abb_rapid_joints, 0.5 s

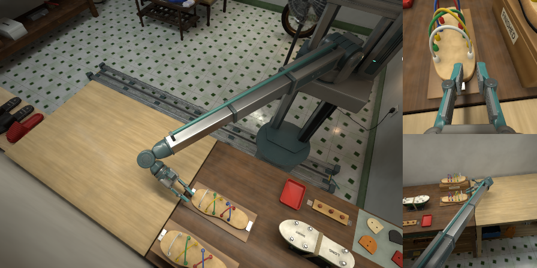R joints 27 82 267 267 55 -107 70, 932 -257 78, 3 87 -50, 100 -4 0, 22. Torso joints 638. Base. Camera 1109 -62 947, -45 -31 -84, -55 84 -1
MoveAbsJ [27.5,82.2,267.2,267.2,55.1,-107.3,69.8], vmax, fine, tool0;
g_MoveTo 21.8;
Set_torso [638.0];
Set_base [0.0,0.0,0.0];

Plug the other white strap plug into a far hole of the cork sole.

MoveAbsJ [29.5,89.6,246.2,246.2,42.0,-108.8,69.6], vmax, fine, tool0;
g_MoveTo 80.9;
